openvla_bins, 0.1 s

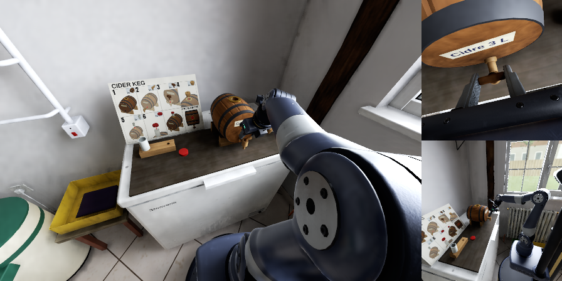R 154 -25 601, -16 35 92, 95 -22 24, 41. Base. Head -10 42. Camera 505, 0 -74 -67

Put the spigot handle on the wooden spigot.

128 129 129 128 128 128 72 128 128 128 128 128
